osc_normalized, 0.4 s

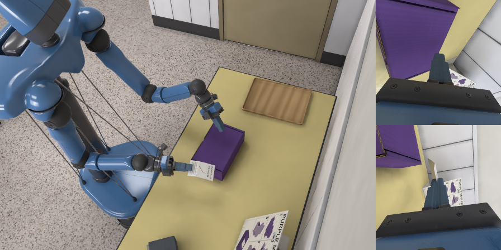R 578 -198 899, 100 6 -3, 3 0 100, 0. L 683 22 912, 54 -42 -73, 78 -8 62, 0. Base. Camera 861 -844 2189, -22 55 -81, 97 22 -11

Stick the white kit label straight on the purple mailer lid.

[0.073, 0.256, 0.001, 0.001, 0.026, -0.097, 1.00, 0.042, -0.079, 0.041, 0.072, -0.071, -0.229, 1.00, 0.000, 0.000, 0.000]
